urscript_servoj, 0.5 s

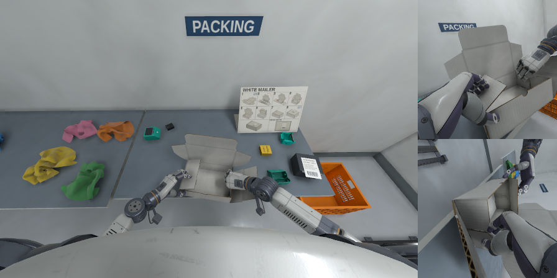R joints -5 40 -39 112 34 -33 -65, 397 -119 854, 62 -2 -78, -2 100 -4, 0, tips 15 38 124, 19 51 125, 4 50 124, -13 47 120, -27 50 110. L joints -28 30 -16 111 104 -19 -65, 349 109 897, 26 -62 -74, -80 29 -52, 67, tips 15 -6 125, 21 -87 126, 3 -89 125, -12 -83 122, -28 -85 109. Torso joints 853. Base. Head 0 53. Camera 121 0 1557, 60 0 -80, 0 -100 0
servoj([-0.0881, 0.6973, -0.6891, 1.9618, 0.5990, -0.5687, -1.1338]) # right
rq_move(255) # right
set_thumb([0.015, 0.038, 0.124]) # right
set_index([0.019, 0.051, 0.125]) # right
set_middle([0.004, 0.050, 0.124]) # right
set_ring([-0.013, 0.047, 0.120]) # right
set_little([-0.027, 0.050, 0.110]) # right
servoj([-0.4918, 0.5315, -0.2821, 1.9351, 1.8187, -0.3260, -1.1370]) # left
rq_move(77) # left
set_thumb([0.015, -0.006, 0.125]) # left
set_index([0.021, -0.087, 0.126]) # left
set_middle([0.003, -0.089, 0.125]) # left
set_ring([-0.012, -0.083, 0.122]) # left
set_little([-0.028, -0.085, 0.109]) # left
set_torso([0.853])
set_base([0.000, 0.000, 0.0000])
set_head([-0.0025, 0.9243])

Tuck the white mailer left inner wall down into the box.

servoj([-0.0823, 0.6961, -0.6965, 1.9460, 0.6100, -0.5626, -1.1394]) # right
set_thumb([0.021, 0.063, 0.113]) # right
set_index([0.019, 0.033, 0.116]) # right
set_middle([0.004, 0.048, 0.123]) # right
set_ring([-0.011, 0.043, 0.118]) # right
servoj([-0.2075, 0.7575, -0.4939, 1.8966, 1.6376, -0.5152, -0.7527]) # left
rq_move(85) # left
set_thumb([0.015, -0.007, 0.125]) # left
set_index([0.021, -0.086, 0.126]) # left
set_middle([0.004, -0.088, 0.125]) # left
set_ring([-0.012, -0.081, 0.122]) # left
set_base([0.000, 0.000, -0.0002])
set_head([-0.0054, 0.9242])
